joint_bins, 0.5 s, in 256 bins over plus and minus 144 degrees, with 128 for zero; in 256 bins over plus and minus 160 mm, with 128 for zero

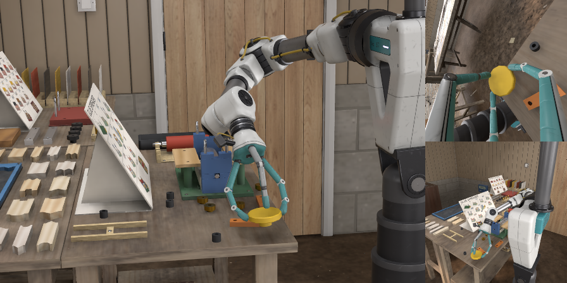R joints 70 63 -98 123 -74 37 -52, 328 5 65, -9 74 -67, 0 -67 -74, 59, tips 0 -21 195, 42 15 199, -41 14 199. Torso joints 332. Base. Camera 632 1458 588, -13 -96 -24, -99 14 -2

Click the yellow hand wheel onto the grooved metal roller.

132 137 128 127 137 130 143 65 128 128 128 128 128 128 128 128 128 128 128 128 128
